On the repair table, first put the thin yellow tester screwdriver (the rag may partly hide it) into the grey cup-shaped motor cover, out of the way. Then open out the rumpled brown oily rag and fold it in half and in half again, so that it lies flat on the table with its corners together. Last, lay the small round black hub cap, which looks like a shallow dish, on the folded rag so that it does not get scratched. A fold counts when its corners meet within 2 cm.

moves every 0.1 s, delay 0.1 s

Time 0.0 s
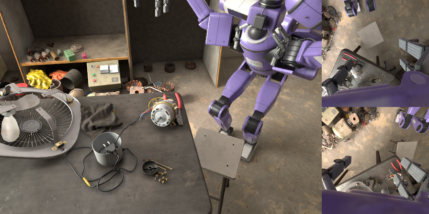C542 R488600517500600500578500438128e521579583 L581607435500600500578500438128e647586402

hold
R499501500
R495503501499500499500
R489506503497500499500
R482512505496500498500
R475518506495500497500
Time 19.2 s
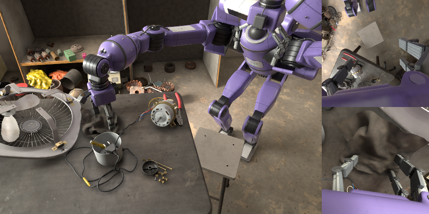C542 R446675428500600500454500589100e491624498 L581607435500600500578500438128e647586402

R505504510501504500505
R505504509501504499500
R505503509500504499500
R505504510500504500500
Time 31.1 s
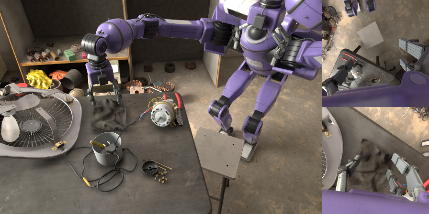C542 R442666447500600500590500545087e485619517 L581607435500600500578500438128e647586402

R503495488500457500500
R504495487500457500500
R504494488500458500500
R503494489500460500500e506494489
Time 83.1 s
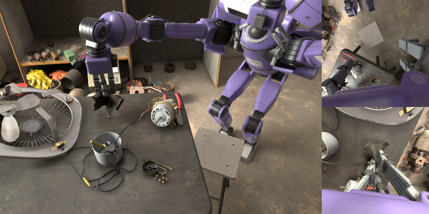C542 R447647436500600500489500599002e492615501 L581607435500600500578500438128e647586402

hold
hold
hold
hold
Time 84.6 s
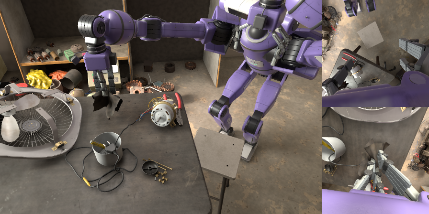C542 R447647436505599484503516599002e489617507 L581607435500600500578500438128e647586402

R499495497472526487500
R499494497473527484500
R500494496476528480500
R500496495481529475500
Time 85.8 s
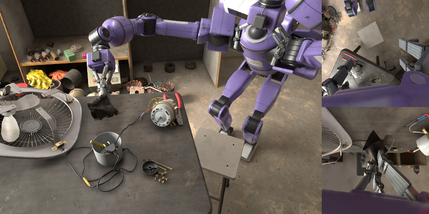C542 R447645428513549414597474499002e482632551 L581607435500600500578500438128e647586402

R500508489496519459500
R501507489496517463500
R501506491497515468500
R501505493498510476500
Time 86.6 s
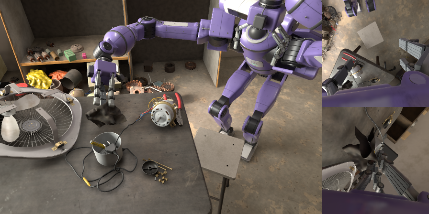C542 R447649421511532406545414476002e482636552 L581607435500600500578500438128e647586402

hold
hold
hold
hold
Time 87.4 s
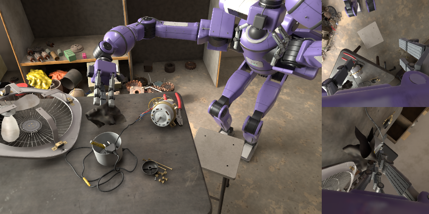C542 R447649421511533406545414476002e482636552 L581607435500600500578500438128e647586402

hold
hold
hold
hold
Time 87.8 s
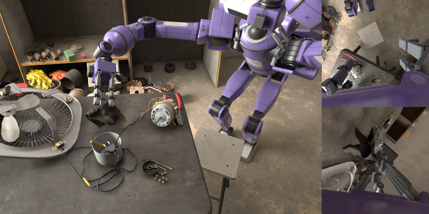C542 R447649421511533406545414476002e482636552 L581607435500600500578500438128e647586402

hold
hold
R500502502499500500500
R499504505
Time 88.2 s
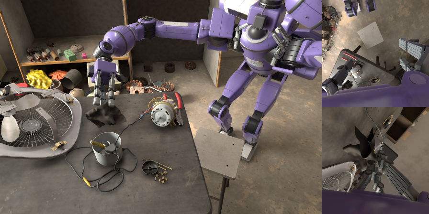C542 R447649421511532406545414476002e482636552 L581607435500600500578500438128e647586402

R498507510499500501500
R498509514498500501500
R497512518498500500500e503508516
R495512520499500499500e503510515
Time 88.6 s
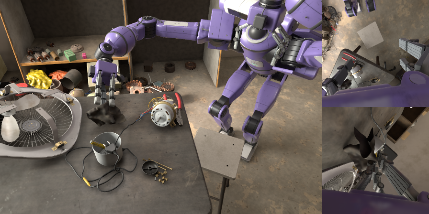C542 R447652426511530405546414478002e483637556 L581607435500600500578500438128e647586402

R493512522501500497500e503507514
R493511522502501496500e503504513
R493512521504502494500e504502513
R493512520506503491500e503501510
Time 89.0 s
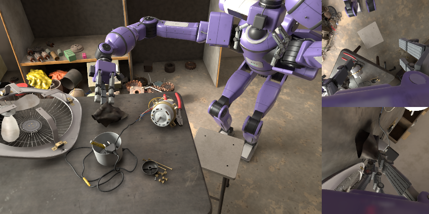C542 R444658436511532406542412476002e484640563 L581607435500600500578500438128e647586402

R493515519507505489500e502500508
R493518517508506487500e502500507
R494518515508506487500e501500504
R495518512509506487500e501501502
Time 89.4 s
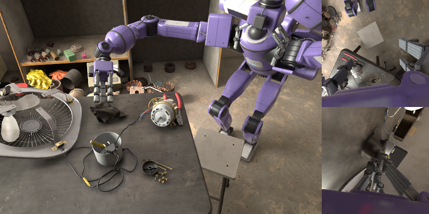C542 R441664444510540409524410463002e486640567 L581607435500600500578500438128e647586402

R496516509508505490500
R498515506507504492500
R499511504505503495500
R499506502503502497500
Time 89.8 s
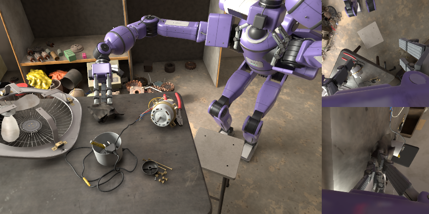C542 R439671447510548413508412452002e486640567 L581607435500600500578500438128e647586402

hold
R500501500501500500500
hold
hold
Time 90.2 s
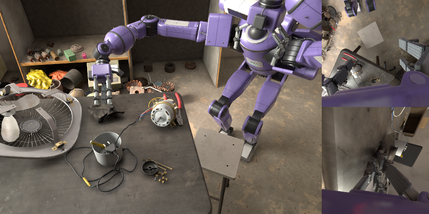C542 R439672448510550414506413450002e486640567 L581607435500600500578500438128e647586402

hold
R500499502
R499499504
R497498508499499500500
R495498510498498499536
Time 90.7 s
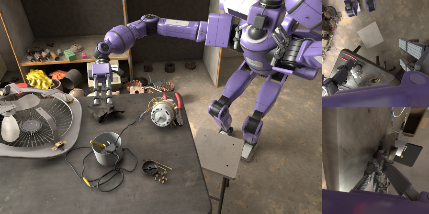C542 R439672449510550414506413451002e486639567 L581607435500600500578500438128e647586402

R492497511496496499500
R488494510494494499500e498520493
R484494506493492499500e495529480
R483495500493491498500
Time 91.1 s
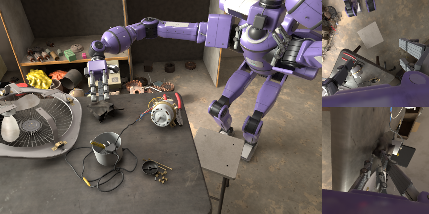C542 R435670454517544412508410457026e486643567 L581607435500600500578500438128e647586402

R486495495494491498500
R490497493495492499500
R493498493496494499500
R496499495498496499500
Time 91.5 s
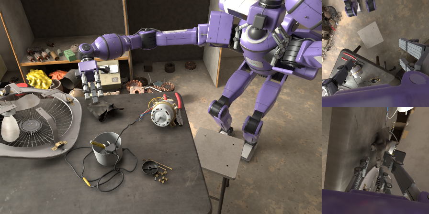C542 R429668452530535411511406467038e483652552 L581607435500600500578500438128e647586402

hold
R499499499
hold
hold
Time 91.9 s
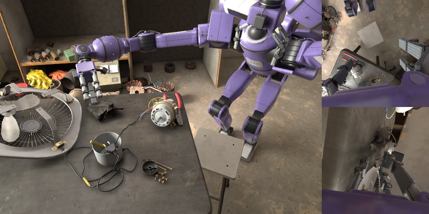C542 R428668451532534412511406468038e483653546 L581607435500600500578500438128e647586402

hold
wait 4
R501500500
R502500498
R504500496
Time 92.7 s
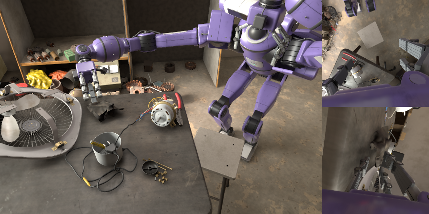C542 R428668451532534412511406468038e483653546 L581607435500600500578500438128e647586402

R506499492
R507499489
R507499488
R506500488
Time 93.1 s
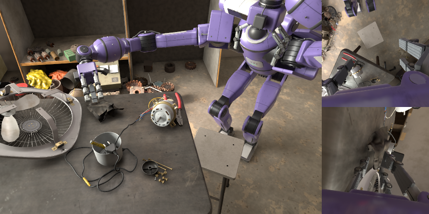C542 R431667448532534412511406468038e483653546 L581607435500600500578500438128e647586402

R504500491
R502500494
R501500497
hold
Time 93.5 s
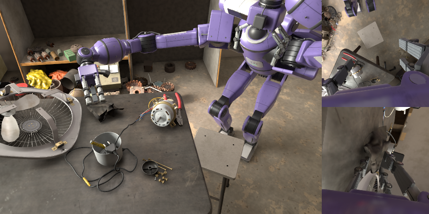C542 R432667444532534412511406468038e483654545 L581607435500600500578500438128e647586402

hold
R500500501500500500483
hold
R500499500
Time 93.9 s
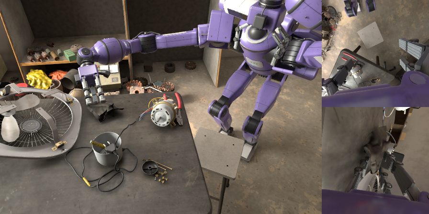C542 R433668444532534412511406468038e483654545 L581607435500600500578500438128e647586402

hold
hold
hold
hold
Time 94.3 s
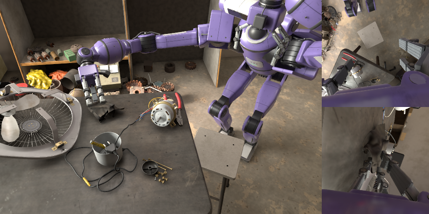C542 R433667444532534412511406468021e483654545 L581607435500600500578500438128e647586402

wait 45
R500500500500500500490
R500500500500500500490
R500499500500500500490
hold
R500500500500500500490
R500500500500500500496
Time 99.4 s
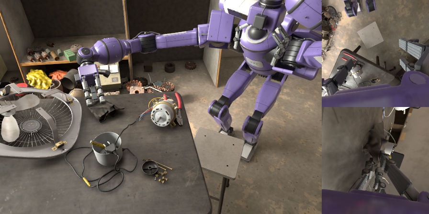C542 R433667444532534412511406468011e483654545 L581607435500600500578500438128e647586402

hold
hold
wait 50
R500499500
R501497501500501499500
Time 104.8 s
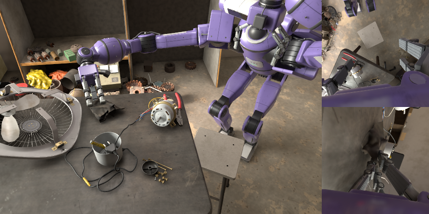C542 R433667444532534412511406468004e483654545 L581607435500600500578500438128e647586402

R502494501500503498500
R504490501501505497500
R506487502502506494500
R510484503502508492500
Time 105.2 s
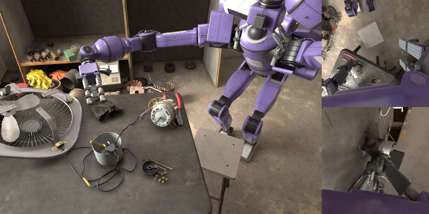C542 R434665444529534411507406467004e483653549 L581607435500600500578500438128e647586402

R513485502503510490500
R518488503503511489500e506488533
R521491503503512488500e507492532
R521495503503512488500e507493528
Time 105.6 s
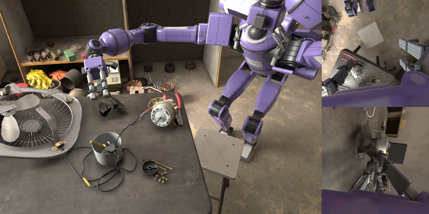C542 R439658445521534408489408463004e485648562 L581607435500600500578500438128e647586402

R518497502503510489500e507491523
R514498502502507492500e505490516
R509499501501504495500e503492509
hold
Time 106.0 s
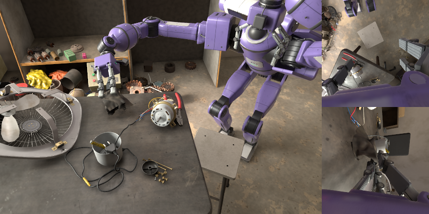C542 R447657446511536407469413462004e487644572 L581607435500600500578500438128e647586402

hold
R500500500
hold
hold
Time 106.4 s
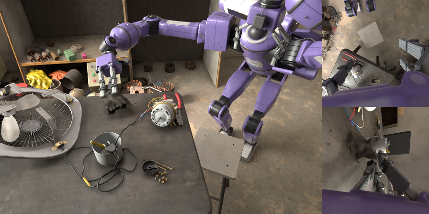C542 R448657446511536407467414462004e488643573 L581607435500600500578500438128e647586402

hold
hold
hold
hold
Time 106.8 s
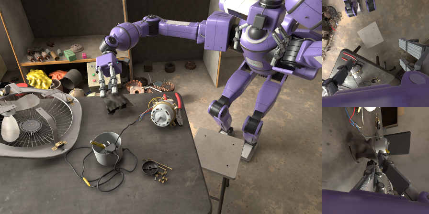C542 R448657446511536407467413462004e488643573 L581607435500600500578500438128e647586402

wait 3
R497500499
R492501497499501499500
R486502494499501498500
R482503492
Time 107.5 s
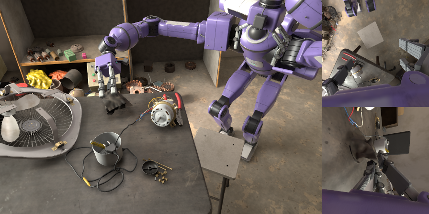C542 R447657445511535407466413463004e487644572 L581607435500600500578500438128e647586402

R481505492
R483510493499500501500
R486514496499500503500
R489518500501499505500
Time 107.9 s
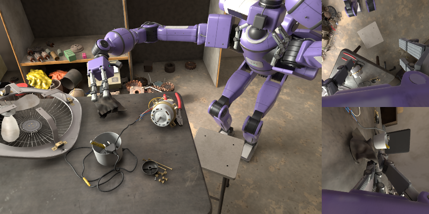C542 R439659442511534407466413464004e485650564 L581607435500600500578500438128e647586402

R492518502502497509500
R494517502502496511500
R495516503503495512500
R496514503504495513500
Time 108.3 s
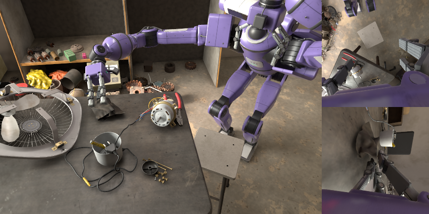C542 R435667442511537408478411461004e485654561 L581607435500600500578500438128e647586402

R497510502504496510500
R498506501502497506500
R499503501501499503500
R500502500
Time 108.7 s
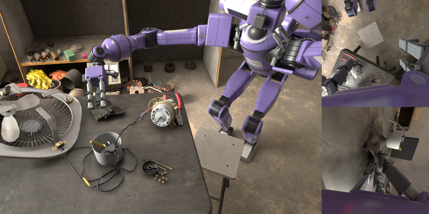C542 R434671443511543410493410456004e485655559 L581607435500600500578500438128e647586402

hold
hold
R500500501502500501500
R500499501503500501540
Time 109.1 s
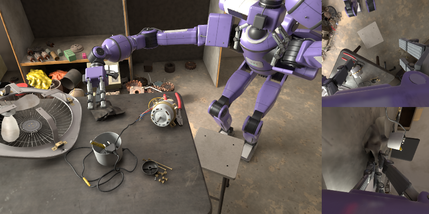C542 R434672443510543411494410456004e485655559 L581607435500600500578500438128e647586402

R500497501505500501540
R499497501506500500540
R499495501505500500540e497486496
R500494501504500500530e498487498
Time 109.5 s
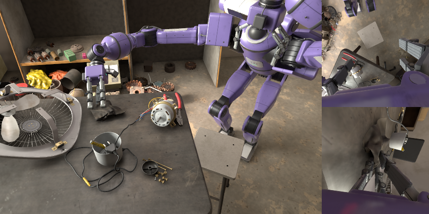C542 R433671444510550414495414450019e484652558 L581607435500600500578500438128e647586402

R500495502504500501500e499491499
R499495502504500501500e498494496
R499495503504500500500
R499497505504500500500
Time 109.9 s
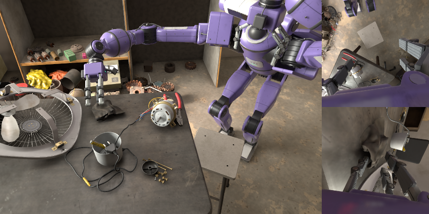C542 R433669444510555417496417445048e484647557 L581607435500600500578500438128e647586402

R498498508505500501500
R497499511506500501500
R497499514507500501500
R498500518508500501500
